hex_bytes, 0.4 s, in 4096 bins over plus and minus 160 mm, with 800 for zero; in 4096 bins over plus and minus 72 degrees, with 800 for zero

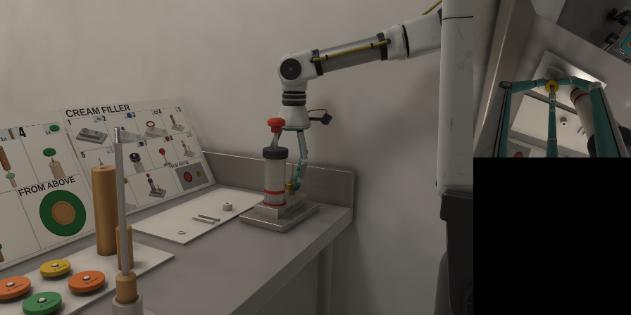R 140 300 1043, 0 100 0, -61 0 -79, 25, tips 0 -19 199, 17 9 199, -16 9 199. Base. Camera 371, 0 22 98, 100 0 0

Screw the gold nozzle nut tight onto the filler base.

801801804804803A0BF20800800800800800800800800800800800800
